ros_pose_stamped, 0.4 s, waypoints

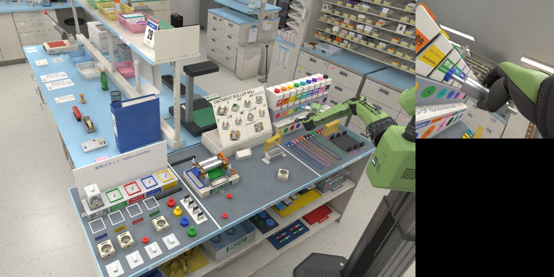R 225 -738 236, -33 -78 -53, -19 -49 85, 33, tips 15 22 124, 24 70 125, 7 71 125, -10 43 56. Base. Camera 777 1061 1209, 6 -81 -58, -99 -12 5
pose: {position: {x: 0.2251, y: -0.7383, z: 0.2359}, orientation: {x: 0.858, y: -0.166, z: -0.102, w: 0.475}}
gripper: {position: 0.0330}
thumb: {thumb_x: 0.0149, thumb_y: 0.0223, thumb_z: 0.1244}
index: {index_x: 0.0242, index_y: 0.0700, index_z: 0.1250}
middle: {middle_x: 0.0068, middle_y: 0.0706, middle_z: 0.1248}
ring: {ring_x: -0.0099, ring_y: 0.0430, ring_z: 0.0558}
base: {forward: 0.0000, left: 0.0000, turn_left: 0.000}

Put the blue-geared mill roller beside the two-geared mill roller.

pose: {position: {x: 0.2255, y: -0.7366, z: 0.2385}, orientation: {x: 0.859, y: -0.162, z: -0.100, w: 0.475}}
gripper: {position: 0.0181}
thumb: {thumb_x: 0.0205, thumb_y: 0.0653, thumb_z: 0.1054}
index: {index_x: 0.0212, index_y: 0.0483, index_z: 0.1180}
middle: {middle_x: 0.0057, middle_y: 0.0525, middle_z: 0.1177}
ring: {ring_x: -0.0098, ring_y: 0.0422, ring_z: 0.0563}
base: {forward: 0.0240, left: 0.0029, turn_left: 0.248}
